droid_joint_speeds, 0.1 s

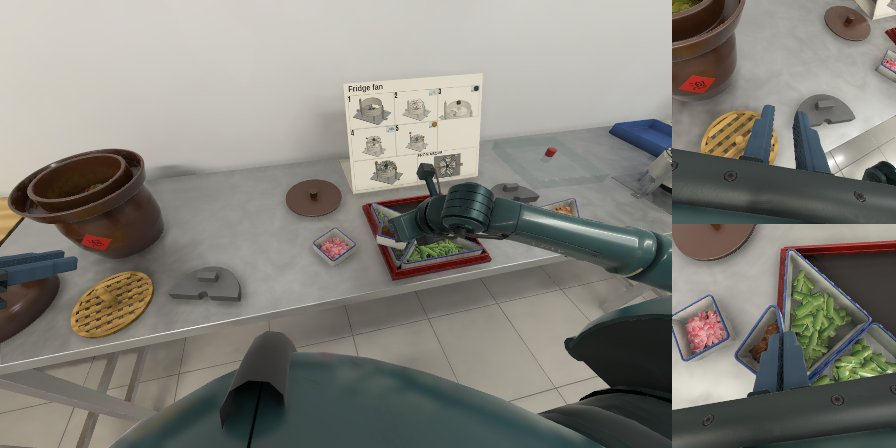R joints 40 64 -55 127 -140 64 48, 465 -235 86, 60 15 -79, 23 -97 0, 2. L joints -6 44 29 126 -103 80 -20, 422 338 189, 65 -45 -62, -57 -82 -1, 21. Torso joints 380. Base. Camera 108 -18 509, 68 -15 -72, -22 -98 0

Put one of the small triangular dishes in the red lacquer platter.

[0.00, 0.00, 0.00, -0.02, 0.01, -0.01, -0.01, 1.00, 0.01, 0.01, -0.02, -0.01, -0.01, 0.00, 0.01, 0.81, 0.000, 0.001, -0.029, 0.00]
